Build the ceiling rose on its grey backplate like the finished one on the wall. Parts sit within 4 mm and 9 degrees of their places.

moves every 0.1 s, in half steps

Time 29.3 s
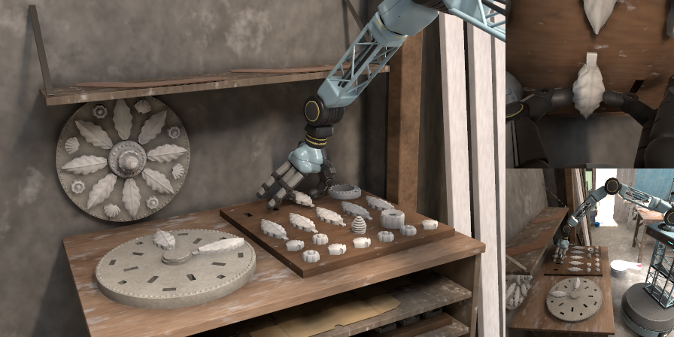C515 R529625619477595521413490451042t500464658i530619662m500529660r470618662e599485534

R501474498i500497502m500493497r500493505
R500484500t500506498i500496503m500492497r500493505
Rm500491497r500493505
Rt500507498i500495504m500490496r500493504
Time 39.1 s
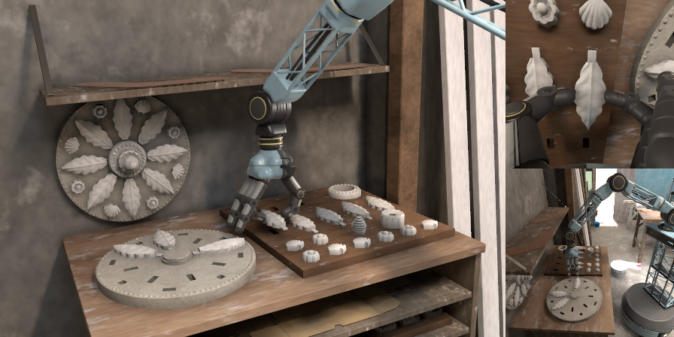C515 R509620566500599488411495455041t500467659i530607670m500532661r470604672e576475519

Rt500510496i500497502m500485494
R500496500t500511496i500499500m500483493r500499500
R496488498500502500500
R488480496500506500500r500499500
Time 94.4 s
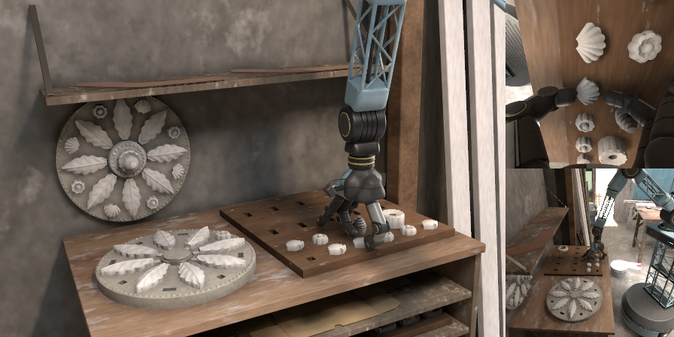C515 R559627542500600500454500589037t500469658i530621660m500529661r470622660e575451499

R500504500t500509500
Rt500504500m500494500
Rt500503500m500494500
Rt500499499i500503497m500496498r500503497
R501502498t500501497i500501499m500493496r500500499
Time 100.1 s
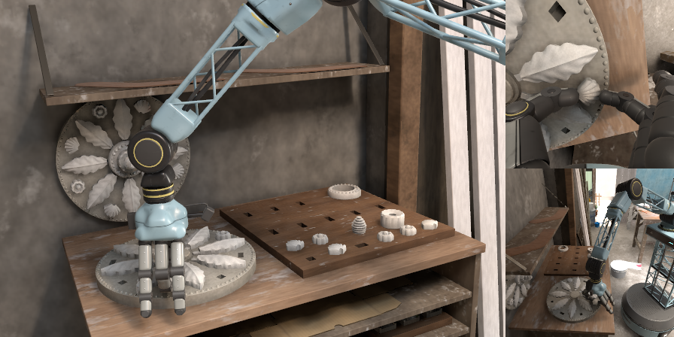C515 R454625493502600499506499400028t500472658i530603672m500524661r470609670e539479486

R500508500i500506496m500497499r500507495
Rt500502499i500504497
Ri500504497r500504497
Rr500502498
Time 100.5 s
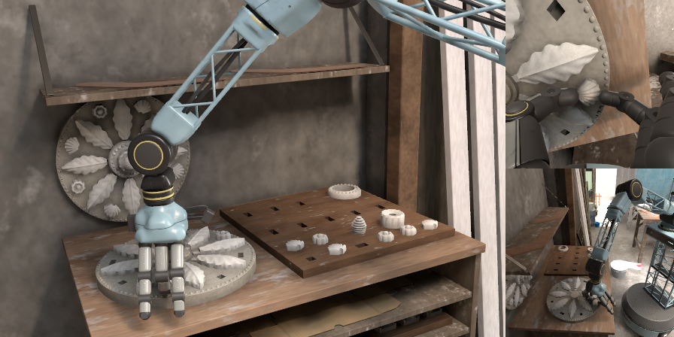C515 R454626493502600499506499400028t500472658i530609668m500523660r470616665e539479486

Rt500501499m500498500
R502500501t500501500i500499501m500499500r500501500
R502498501t500499500m500501500r500501499
Ri500498501
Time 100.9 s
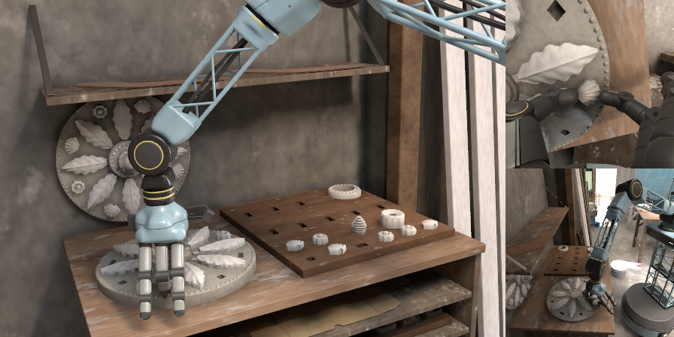C515 R454626493502600499506499400028t500472658i530610668m500523660r470614666e539479486

R501496503t500498500m500502500
R506482506500498500500t500497500i500506496m500504500r500505497
R517468511500496500500t500499500i500511493m500502500r500507494
R542460527498494499500t500497500i500511492m500505500r500507494
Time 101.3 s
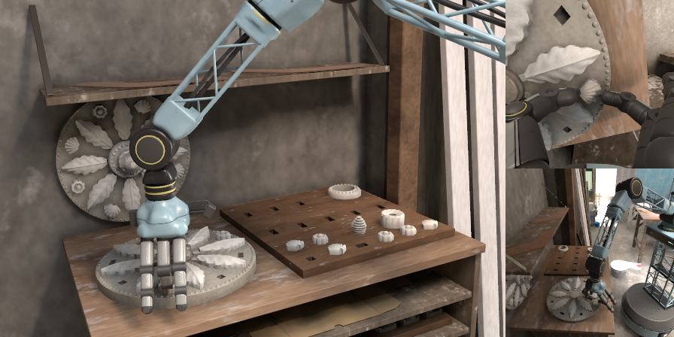C515 R456622494502600499507499400034t500470658i530615665m500527660r470619662e541476487

R570464546498490499500t500498500i500508493r500505496
R596474567497486501500i500504496r500505496
R613486573497484501500i500506495r500505496
R621494580498484499500r500503497
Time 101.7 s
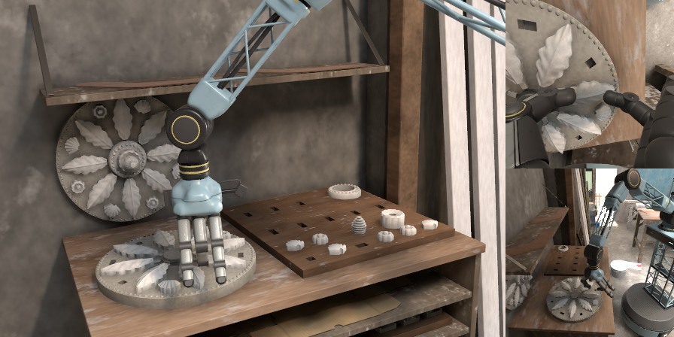C515 R474617506501600498516498401039t500468658i530619662m500530660r470623659e555467496

R621496580498484499500r500502498
R621500583496482498500i500503497
R623502584496482500500
R623504584498484499500
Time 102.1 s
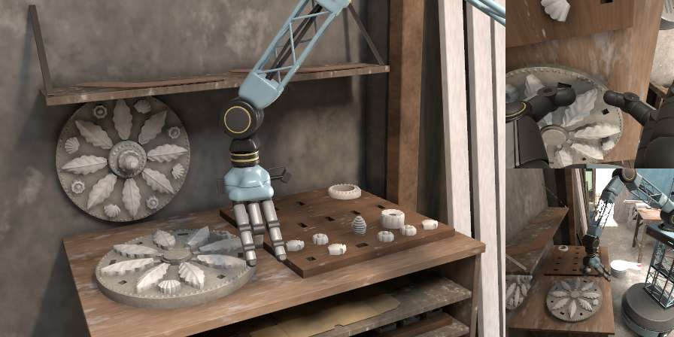C515 R498617523502600497529496404039t500468658i530623659m500530660r470625657e573462507

R622504581498484499500i500503497
R619506579498484499500
R619510579498484499500
R606510570498486499500
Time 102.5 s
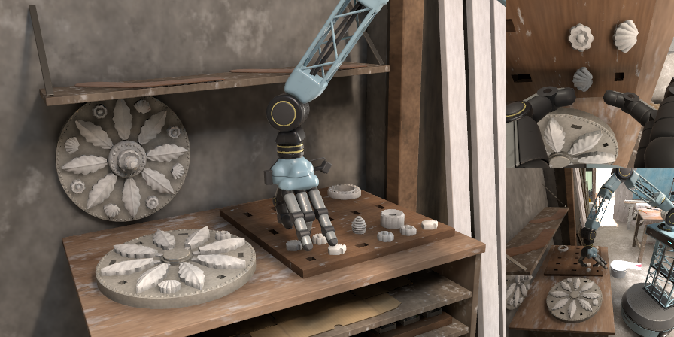C515 R523618540502600496540495408039t500468658i530622660m500530660r470625657e591460516

R585510557498488499500
R554514535498492499500i500504496
R526516519500496500500
R508510506
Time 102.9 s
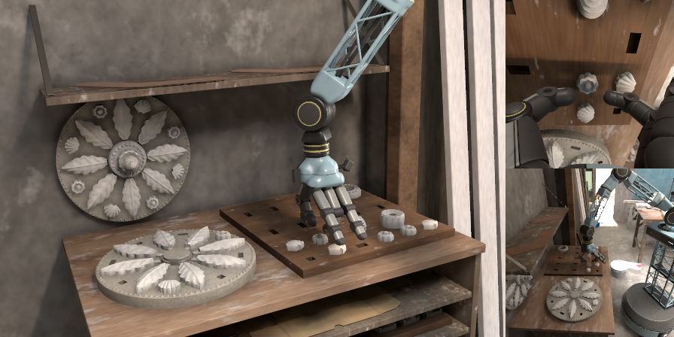C515 R536621548502600495546494411039t500468658i530622660m500530660r470625657e601462522

Ri500503497
hold
hold
R498508499
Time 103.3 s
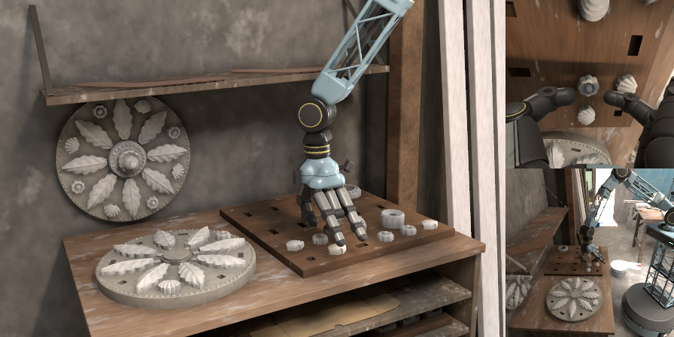C515 R536621549502600495546495411039t500468658i530621660m500530660r470625657e601462522

R498518499i500503497
R498524499
R498522499
R499518497i500503497
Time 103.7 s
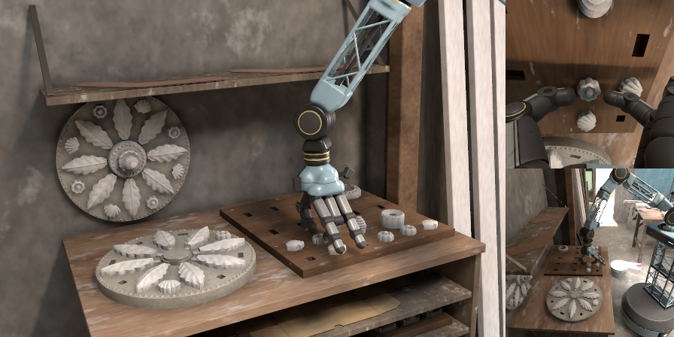C515 R536626548502600495546495411039t500468658i530620661m500530660r470625657e599465523

R499514497t500502500i500505496m500498500
R500508500t500505500m500495500
R500504500t500505500m500492500
R502502501t500504500m500495500
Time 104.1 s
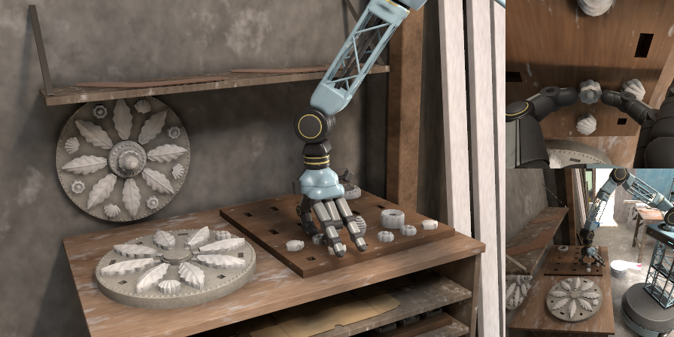C515 R536627548502600495546495411031t500471658i530623659m500525660r470625657e598466523

Rt500503500m500495500
Rt500500499i500501499m500497498r500499501
R500500500t500501499i500498501m500495498r500495504
R500498500i500496503m500495497r500493506
R500492500t500504498i500495504m500493497r500493506
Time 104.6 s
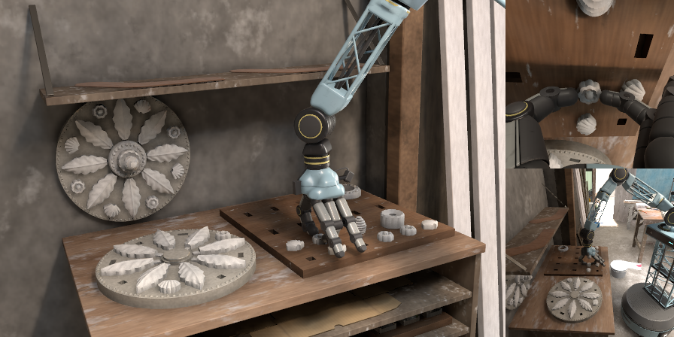C515 R536627548502600495546495411030t500471658i530618663m500524660r470621660e598466523

R500482500t500505498i500497502m500493497r500492506
R500472500i500498501m500492497r500492506
R500468500t500506498i500499501m500491497r500492506
R500470500t500507497i500500499m500490496r500492505
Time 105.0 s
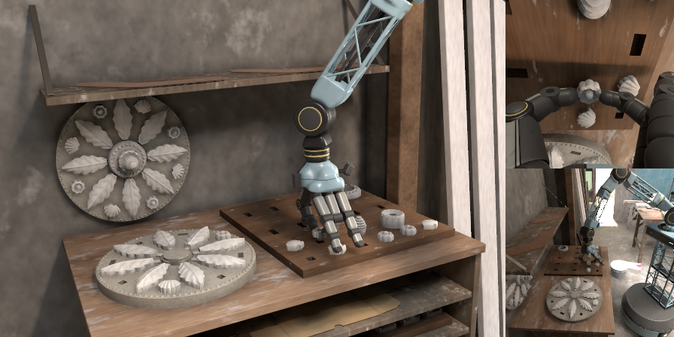C515 R536622548502600495546495411030t500471658i530609670m500524660r470612667e600463522

R500480500i500501500r500492505
hold
Ri500500499r500494503
Ri500498501r500495503
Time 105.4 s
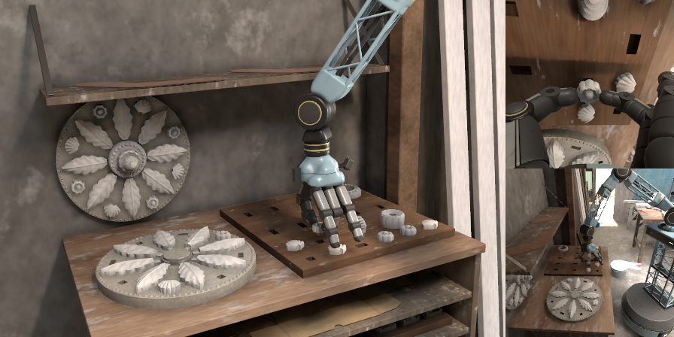C515 R536620548502600495546495411030t500471658i530608670m500524660r470604672e601461521

R498498499i500494503r500495503
R496490495i500492504r500495502
R488480489500498500500r500498501
R470476475500494500500i500494503r500498500
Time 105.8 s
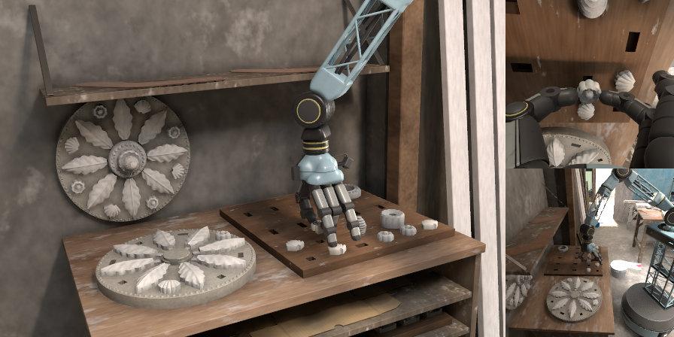C515 R535618547502600495546495411030t500471658i530601673m500524660r470597675e601460520

R448480461500490500500i500494503r500498501
R424486444498486499500
R408488431498484499500
R398490423500482500500
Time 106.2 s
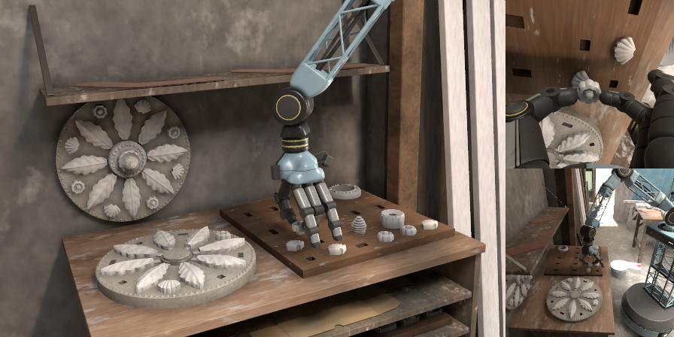C515 R523615539503600495553494415030t500471658i530596676m500524660r470596676e592459517

R395492421500480500500
R396496420500480500500
R396500420500480500500
R396504422499480502500
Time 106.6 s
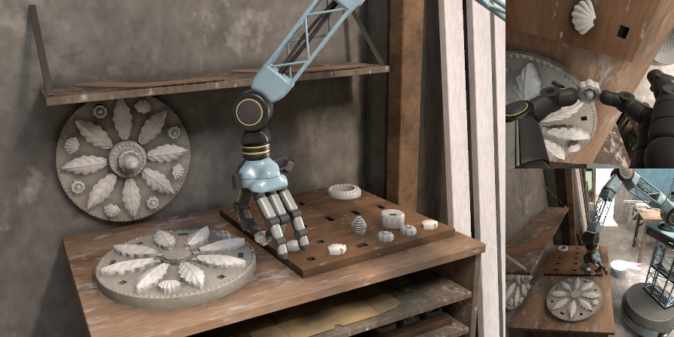C515 R499614520504600495565494425030t500471658i530595676m500524660r470596676e577462511

R400510424499482502500
R417524435500486500500
R434532449500488500500
R460534469499492502500
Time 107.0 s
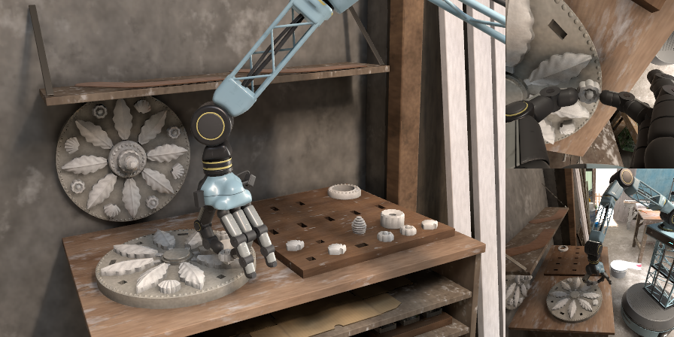C515 R482618506505600496573493432030t500471658i530595676m500524660r470596676e563470506

R480526487
R496514495
hold
hold
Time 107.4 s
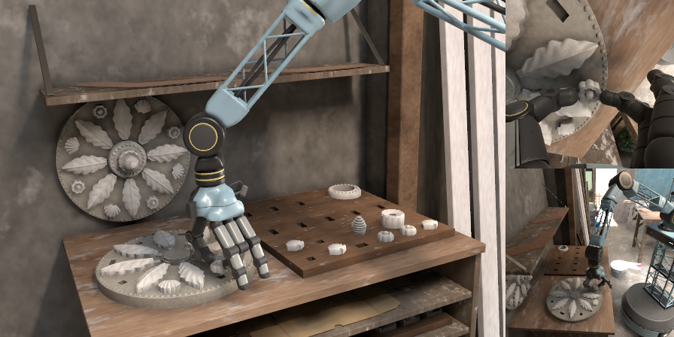C515 R479622504504600495575494434030t500471658i530595676m500524660r470596676e561473506

hold
R501500503
hold
R502502501500498500500t500506498i500499500m500492497r500499500
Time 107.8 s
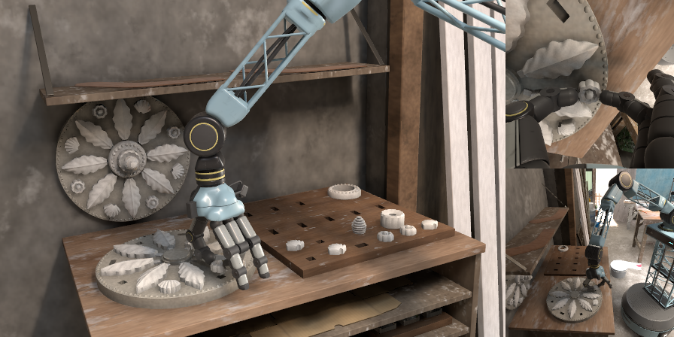C515 R479622505504600495574494434030t500471658i530595676m500524660r470596676e561473506

R502504501t500505498m500493498
R502506501t500504498i500501500m500494498
R501508503i500503499m500495498r500503498
R502512501t500503499i500506497r500506497
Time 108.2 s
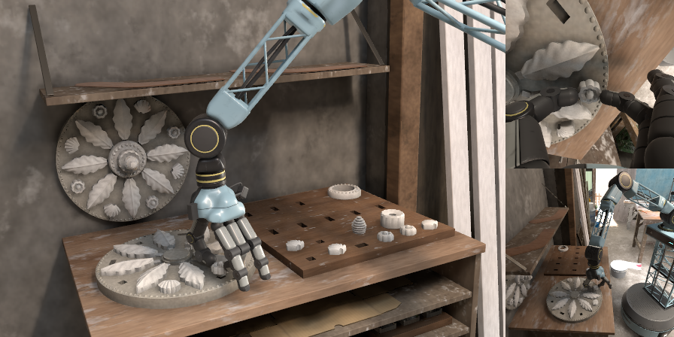C515 R479623505504600495575494434030t500471658i530596676m500525661r470595676e561474507

R500514500i500507496m500496498r500508496
R500514500t500502499i500508496r500508496
R500512500i500507496r500508496
R500510500i500506496r500507496
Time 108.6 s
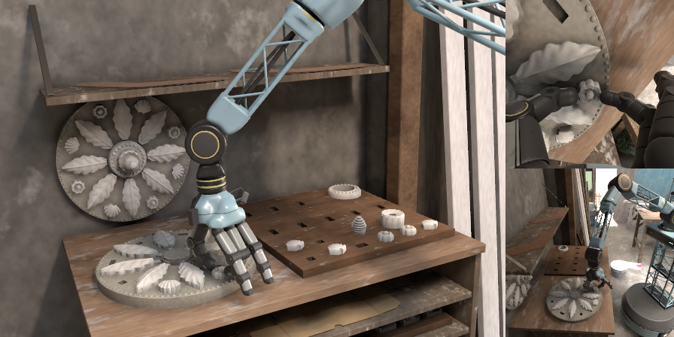C515 R479626505504600495575494434030t500471658i530604672m500524660r470604671e560476507

Ri500505497r500505497
Ri500505497r500504497
Rr500503498
Ri500502499r500503498
Rt500501500i500501500m500498500r500501500
R501498503t500501500i500499501m500499500r500498501
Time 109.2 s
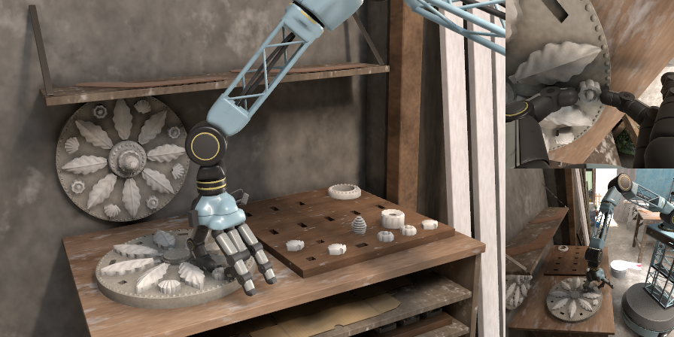C515 R479626505504600495575494434030t500471658i530611667m500525660r470611667e559476507

Rt500499500m500501500
Rr500498501
R502490501t500498500m500502500
R508476502t500498500m500502500
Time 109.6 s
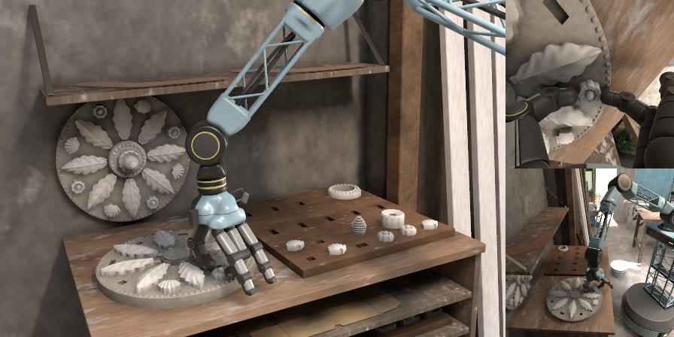C515 R479626505504600495575494434032t500471658i530610669m500526660r470609669e560476507

R525464509500504500500t500497500i500505496m500504500r500506496
R547460518501508498500i500510493m500504500r500511493
R573468530499512497500i500512491r500511492
R596478542498516499500i500509493r500509493
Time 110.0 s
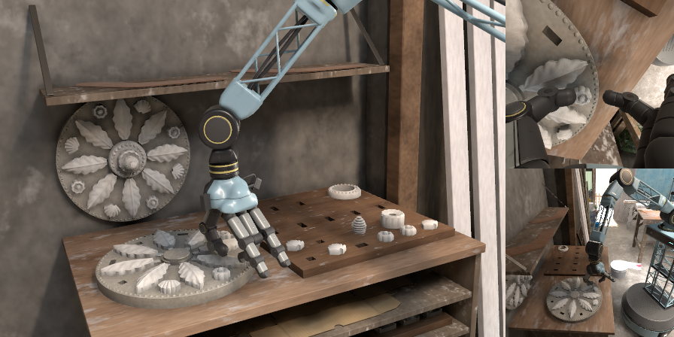C515 R488618509504600496572494430038t500468658i530619662m500530661r470620662e567467508

R612488548496518498500i500505496r500504496
R619494549496518498500i500503497r500503497
R619500549497520496500r500505496
R619504549499520497500
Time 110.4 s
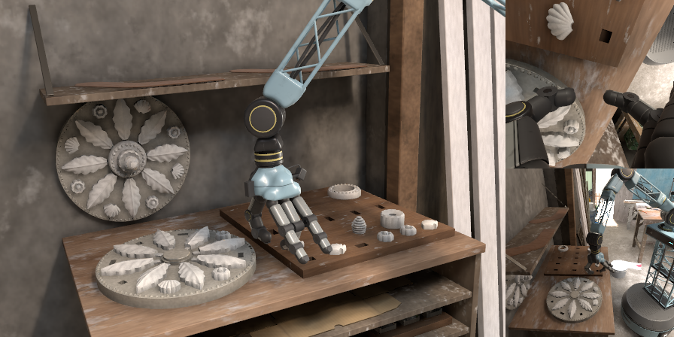C515 R512617519504600493562492422039t500468658i530624658m500530661r470619662e583460512

R620504550499520497500i500501499r500505496
R618506551496520498500r500505496
R604506544496518498500r500503497
R585510536499514497500
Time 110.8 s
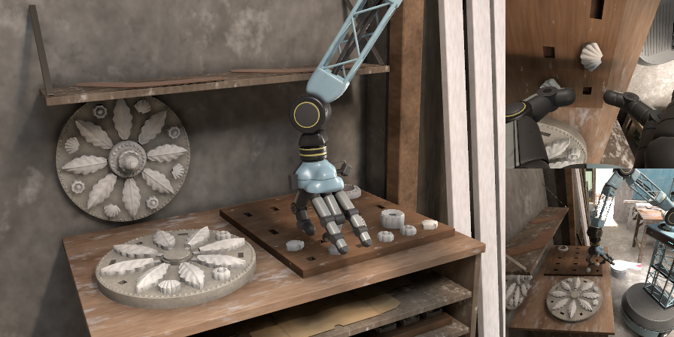C515 R535618529504600491550490414040t500467658i530624657m500530661r470624658e598456516

R559512525499510497500
R534514513r500503497
R514512508
hold
